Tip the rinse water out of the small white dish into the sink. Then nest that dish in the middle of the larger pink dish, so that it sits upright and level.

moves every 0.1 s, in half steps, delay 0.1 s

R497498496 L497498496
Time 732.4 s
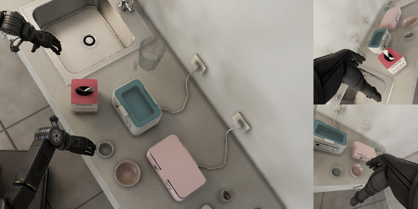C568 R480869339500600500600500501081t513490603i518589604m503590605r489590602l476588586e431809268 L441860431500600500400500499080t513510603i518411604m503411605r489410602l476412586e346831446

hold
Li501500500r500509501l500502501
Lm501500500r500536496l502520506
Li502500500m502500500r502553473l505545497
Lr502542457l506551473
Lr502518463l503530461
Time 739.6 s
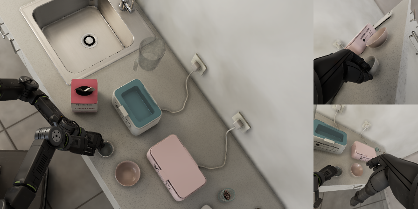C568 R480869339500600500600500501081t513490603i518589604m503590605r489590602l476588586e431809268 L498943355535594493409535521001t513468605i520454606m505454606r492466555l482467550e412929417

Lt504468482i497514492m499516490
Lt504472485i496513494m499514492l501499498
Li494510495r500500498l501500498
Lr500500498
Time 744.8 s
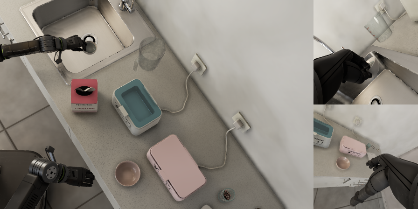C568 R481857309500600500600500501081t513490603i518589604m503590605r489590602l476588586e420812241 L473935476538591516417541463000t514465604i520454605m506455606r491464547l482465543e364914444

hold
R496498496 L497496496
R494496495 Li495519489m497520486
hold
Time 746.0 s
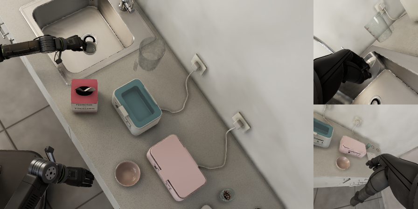C568 R480856309500600500600500501081t513490603i518589604m503590605r489590602l476588586e420813241 L473935476538591516417541463000t513464604i519455605m506455606r491464547l482465543e364914444

hold
hold
hold
hold
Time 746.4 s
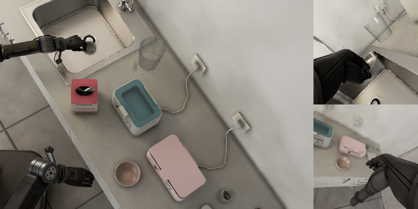C568 R480856309500600500600500501081t513490603i518589604m503590605r489590602l476588586e420813241 L473935476538591516417541463000t513465604i519455605m506455606r491464547l482465543e364914444

hold
L496496498495500488500
L495498497488500479500
L494498499481500471500
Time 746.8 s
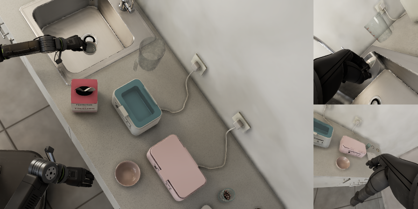C568 R480856309500600500600500501081t513490603i518589604m503590605r489590602l476588586e420813241 L473935476539591516417542463000t513465604i519455605m506455606r491464547l482465543e364914444

L493498501475500470500t501468480m497521485
L492496503468498471500
L494496504461498474500
L494496504456498476500
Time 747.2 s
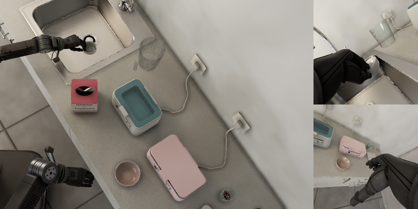C568 R480856309500600500600500501081t513490603i518589604m503590605r489590602l476588586e420813241 L472935475552585505424549458000t513465604i519455605m506455606r491464547l482465543e361916442

L496496504455500478500
L495496506454500480500
L494494508454500480500
L493492510454500480500
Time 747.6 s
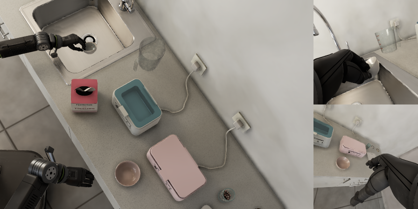C568 R480856309500600500600500501081t513490603i518589604m503590605r489590602l476588586e420813241 L472935476562577486430546446000t513465604i519455605m505455606r491464547l482465543e359912444

L492490512452498479500
L493488510453498477500
L493486510453498477500
L492486507453500477500
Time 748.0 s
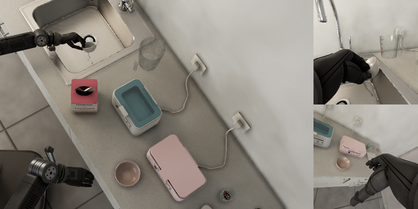C568 R480856309500600500600500501081t513490603i518589604m503590605r489590602l476588586e420813241 L472933477570564468435538435000t513465604i519455605m505455606r491464547l482465543e359911445

L492488507453500477500
L491488509455500478500
L492488512455500478500
L492486512455500478500
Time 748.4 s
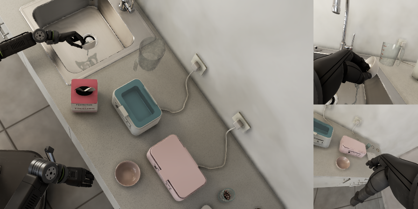C568 R480856309500600500600500501081t513490603i518589604m503590605r489590602l476588586e420813241 L471931478576546454439528426000t513465604i519455605m505455605r491464547l482465543e362918439

L492484512453500477500
L492480512453500477500e519516489
L492476512454500480500e516510495
L492470512454500480500e513508495
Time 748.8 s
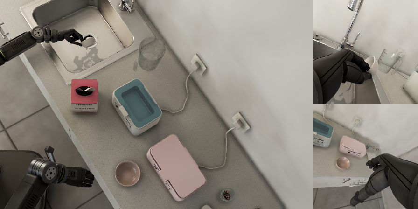C568 R480856309500600500600500501081t513490603i518589604m503590605r489590602l476588586e420813241 L470929480581524446442516421000t513465604i519455605m505456605r491464547l482465543e366923436

L490466511454500480500e513508495
L489464513453500477500e512508493
L490464511455500478500e512508495
L492464512459500480500
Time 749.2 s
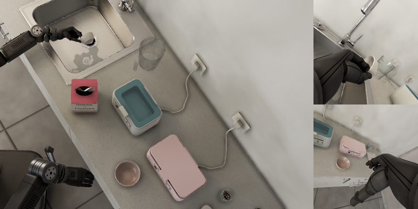C568 R480856309500600500600500501081t513490603i518589604m503590605r489590602l476588586e420813241 L469923482582501442442502418000t513465604i519455605m505456605r491464547l482465543e367924436

L494468508462500481500
L495476506
L495486502486500493500
hold
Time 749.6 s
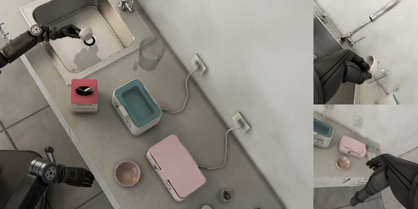C568 R480856309500600500600500501081t513490603i518589604m503590605r489590602l476588586e420813241 L469918484581481444442491419000t513466604i519455605m505456605r491464547l482465543e369925435

hold
hold
L501508494511500505500t500466480i496518490m498519487
L503518490523500512500
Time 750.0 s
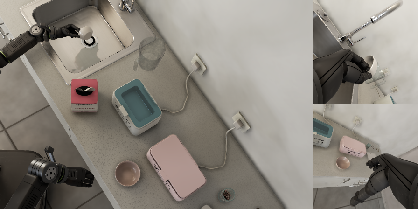C568 R480856309500600500600500501081t513490603i518589604m503590605r489590602l476588586e420813241 L468917484581478445442490419000t513466604i519455604m505456604r491464547l482465543e369925435

L504528487537500516500
L505532485544500519500
L503534484548500521500t501465478i496516491m498518488
L507528481550500520500
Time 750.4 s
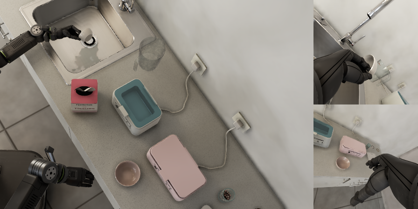C568 R480856309500600500600500501081t513490603i518589604m503590605r489590602l476588586e420813241 L469922483582493443443498418000t513467604i520456604m505457604r491464547l482465543e368924435

L516504472549504513500
L528476460548510502500t501465479i497518491
L536448444546516492500
L542430429544520484500e521502502
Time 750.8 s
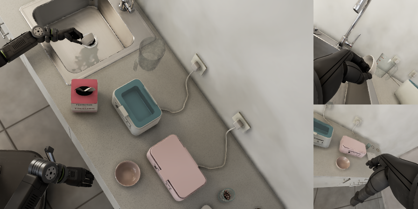C568 R480856309500600500600500501081t513490603i518589604m503590605r489590602l476588586e420813241 L471925480581515443441514421000t513466604i518455604m505457604r491464547l482465543e368924436

L539420417544520479500e519504498
L534418408545520477500
L528420398545520476500
L523424391547520476500
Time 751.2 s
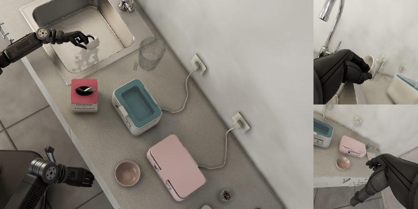C568 R480856309500600500600500501081t513490603i518589604m503590605r489590602l476588586e420813241 L478914468576522439436538433000t513466604i518456605m505457604r491464547l482465543e371924436

L519428385546520478500t500465478i497518489m498517489
L517430379546520478500
L516436372546518478500e510502498
L515440365548518479500i496517491m498517489
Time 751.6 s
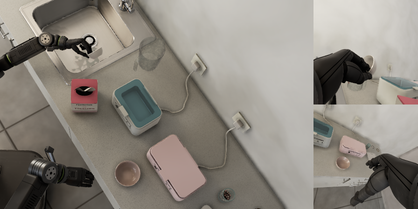C568 R480856309500600500600500501081t513490603i518589604m503590605r489590602l476588586e420813241 L482903451573529438435560452000t513466604i519456604m505457604r491464547l482465543e372926434

L514444358547516481500
L515448351549514482500
L515456347548514484500
L517462343546512487500
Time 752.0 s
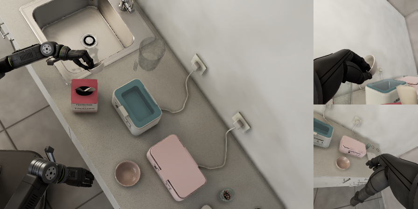C568 R480856309500600500600500501081t513490603i518589604m503590605r489590602l476588586e420812241 L485895430571538440439576476000t513466604i520456604m505457605r491464547l482465543e374925435

L518470342546512489500
L521478341544510493500
L522486342543508494500e585516482
L527494342541506498500
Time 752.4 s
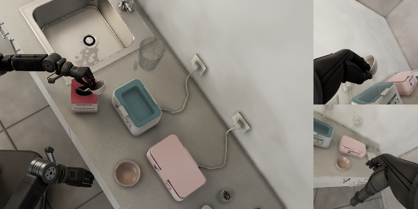C568 R480856309500600500600500501081t513490603i518589604m503590605r489590602l476588586e420812241 L488891406570548447443582500000t513466604i520456604m505457605r491464547l482465543e378920441

L532502344539502502500
L537510344537500507500
L541518349535498511500
L545528350532498516500
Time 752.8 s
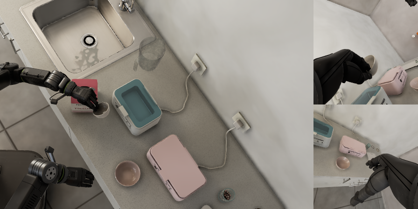C568 R480856308500600500600500501081t513490603i518589604m503590605r489590602l476588586e420813241 L493891382569559457443580519000t513466604i520456604m505456605r491464547l482465543e395927431

L551538356532496520500
L556550360530492526500
L560560365528490529500
L564568371525488535500e591484384
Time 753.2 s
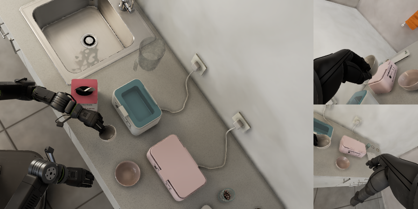C568 R480856308500600500600500501081t513490603i518589604m503590605r489590602l476588586e420813241 L501897360563571470435570531000t512466604i520456604m505456605r491464547l482465543e412930414

L566574379523486540500e595462411
L570580390521482544500e601440436
L568584407517480546500e603424455
L568584422513478546500e598414459
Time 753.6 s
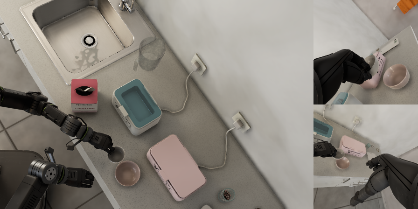C568 R480856308500600500600500501081t513490603i518589604m503590605r489590602l476588586e420812241 L511909341549586483421551533000t512466604i520456604m505456605r491464547l482465543e426926399

L561578441509478545500e587414463
L553568455507480539500e573418465
L542554469504484533500e558430468
L531540482503486526500t502465479i496516492m498519487e544442475
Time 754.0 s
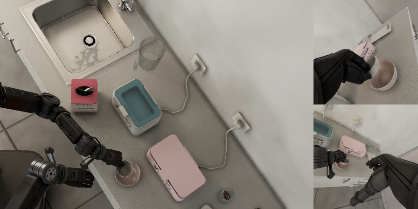C568 R480857308500600500600500501081t513490603i518589604m503590605r489590602l476588586e419812241 L521922330528596494408529527000t512466604i520456604m505456605r491464547l482465543e440914393

L518524491e528462485
L508512497500494509500
Lt503465479i497517491
hold
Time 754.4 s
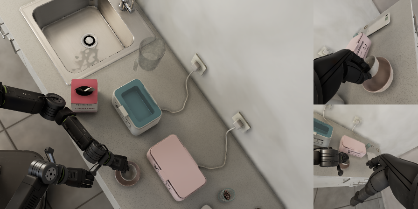C568 R480857308500600500600500501081t513490603i518589604m503590605r489590602l476588586e419813241 L524928327518598496404518522000t512466604i519456605m505456605r491464547l482465543e446907390

hold
hold
hold
hold
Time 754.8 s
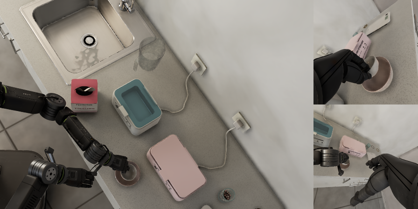C568 R480856308500600500600500501081t513490603i518589604m503590605r489590602l476588586e419813241 L524928327517599496404517521000t512466604i518456605m505456605r491464547l482465543e446906390

L497498505
L499498506
hold
L498498504
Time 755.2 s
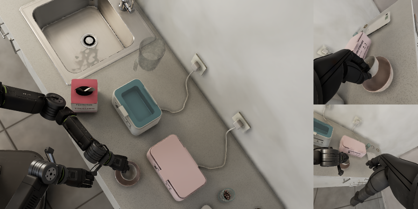C568 R480857308500600500600500501081t513490603i518589604m503590605r489590602l476588586e419813241 L525928328517599496404517521000t512466604i518456605m505456605r491464547l482465543e446906390

hold
hold
L496512500499500502500e503494504
L496524500500500504500e506490505
